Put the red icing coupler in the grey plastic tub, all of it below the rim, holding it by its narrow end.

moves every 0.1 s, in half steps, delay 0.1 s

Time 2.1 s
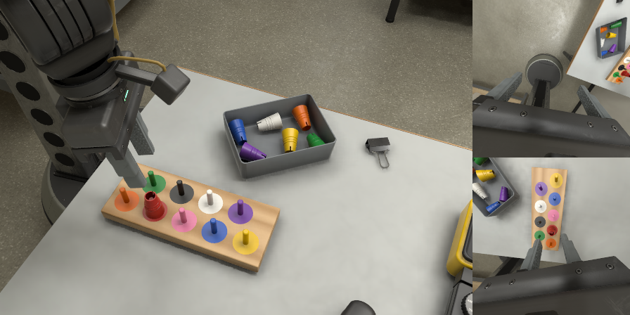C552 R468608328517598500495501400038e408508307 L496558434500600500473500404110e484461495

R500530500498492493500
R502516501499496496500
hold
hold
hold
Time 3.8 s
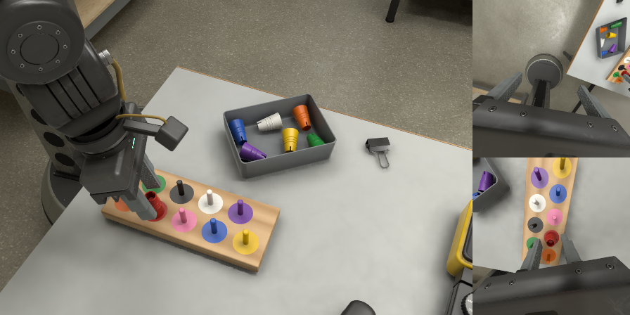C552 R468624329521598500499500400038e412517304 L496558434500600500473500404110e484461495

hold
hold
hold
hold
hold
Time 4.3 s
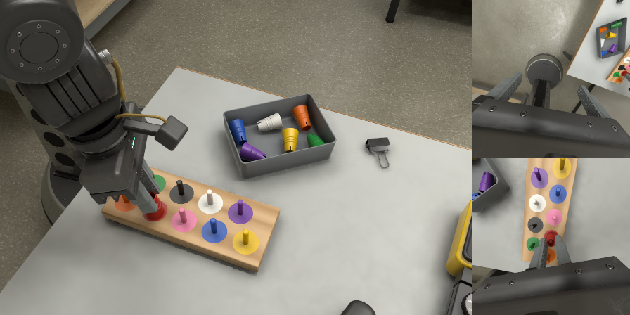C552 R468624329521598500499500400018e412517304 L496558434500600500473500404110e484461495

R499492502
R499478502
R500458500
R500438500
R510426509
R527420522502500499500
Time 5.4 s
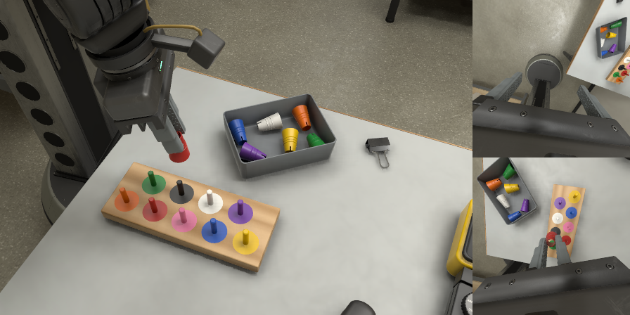C552 R482603340521598504499504400017e426499313 L496558434500600500473500404110e484461495

R582506565507500496500
R578514563507500496500
R571520557507500498500
R559526548505500497500
R546526536505500497500
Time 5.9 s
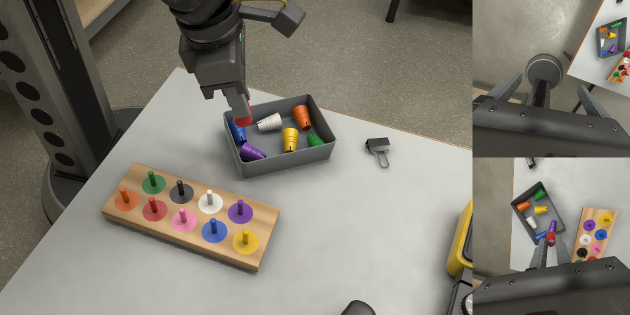C552 R502606356523597509499510400017e448499323 L496558434500600500473500404110e484461495

R533520524
R518512511502500499500
R507504506
hold
R500500500
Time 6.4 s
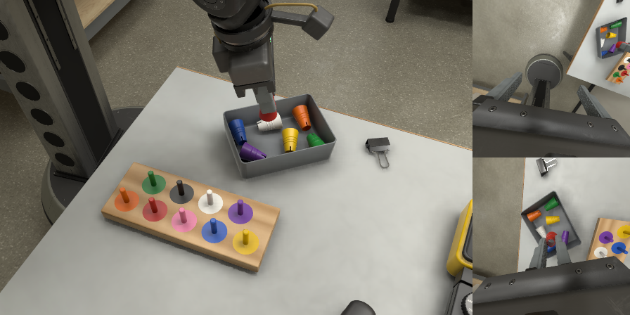C552 R508610360524596511499512401018e453502325 L496558434500600500473500404110e484461495

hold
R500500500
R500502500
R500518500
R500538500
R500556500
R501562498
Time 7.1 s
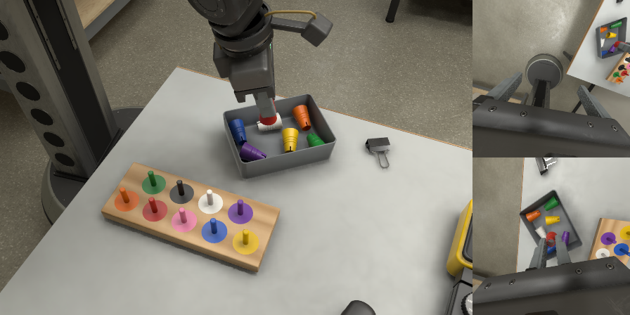C552 R508615360524596511499512401018e456506324 L496558434500600500473500404110e484461495

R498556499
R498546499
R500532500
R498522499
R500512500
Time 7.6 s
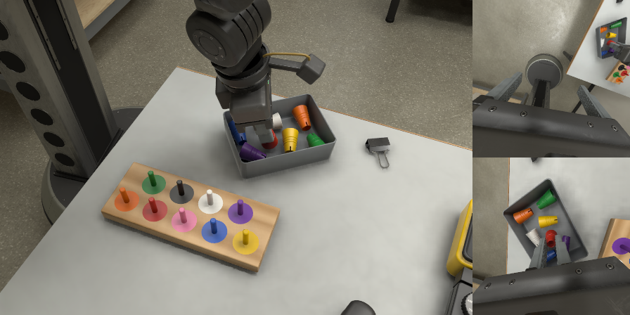C552 R508626360524596511499512401018e460514324 L496558434500600500473500404110e484461495

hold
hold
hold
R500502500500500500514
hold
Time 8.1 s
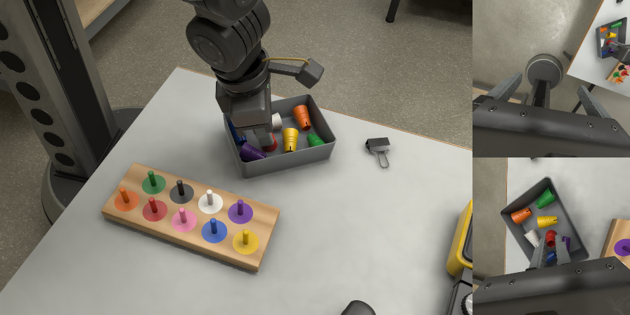C552 R508627360524596511499512401018e460514324 L496558434500600500473500404110e484461495

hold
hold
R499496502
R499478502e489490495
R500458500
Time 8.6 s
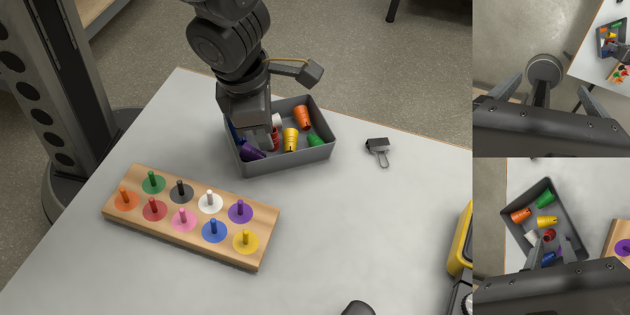C552 R508626360524596511499512401032e459514323 L496558434500600500473500404110e484461495

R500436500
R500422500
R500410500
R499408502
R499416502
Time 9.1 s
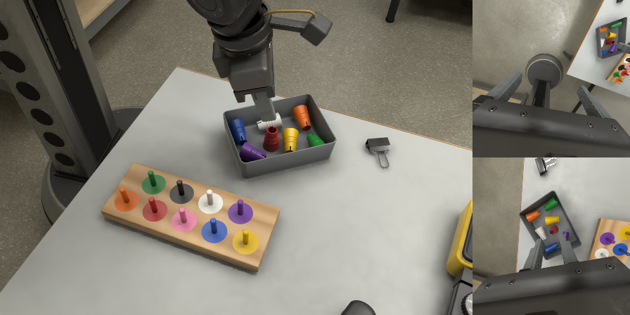C552 R508607360525596511499512401032e451500324 L496558434500600500473500404110e484461495

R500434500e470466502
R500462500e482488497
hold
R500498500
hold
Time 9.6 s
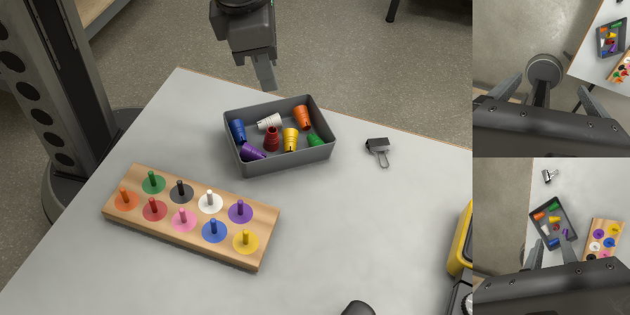C552 R508598360524596511499512401032e447496324 L496558434500600500473500404110e484461495

hold
hold
R500500500
hold
hold
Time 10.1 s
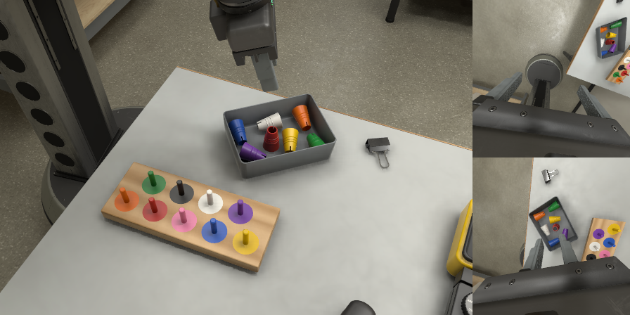C552 R508598360524596511499512401032e447496324 L496558434500600500473500404110e484461495

hold
hold
hold
hold
hold
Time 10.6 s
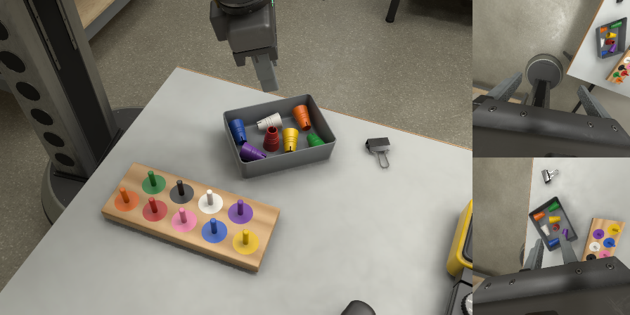C552 R508598360524596511499512401032e447496324 L496558434500600500473500404110e484461495

done
